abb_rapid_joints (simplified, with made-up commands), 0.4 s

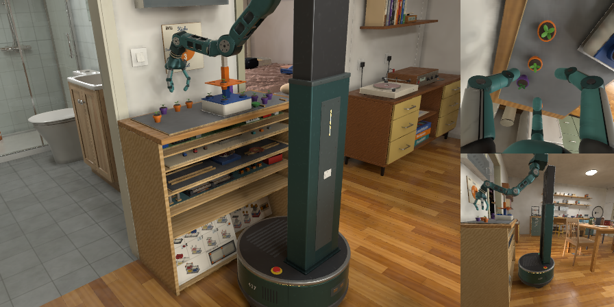R joints -19 37 66 -11 -68 -154, 608 179 945, -6 9 -99, -100 7 7, 68, tips 0 -42 152, 37 21 152, -37 21 153. Torso joints 769. Base. Camera -976 1150 1307, 72 -59 -37, -65 -76 -4
MoveAbsJ [-19.2,37.4,65.6,-10.9,-68.1,-154.0], v10, fine, tool0;
g_MoveTo 68.2;
Set_thumb [0.0,-42.3,152.3];
Set_index [36.7,21.2,152.4];
Set_middle [-36.8,21.3,152.8];
Set_torso [769.5];
Set_base [0.0,0.0,0.0];

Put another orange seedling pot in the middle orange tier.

MoveAbsJ [-19.0,37.6,58.6,-10.6,-60.5,-152.8], v80, fine, tool0;
g_MoveTo 68.3;
Set_index [36.9,21.1,152.3];
Set_middle [-37.0,21.2,152.7];
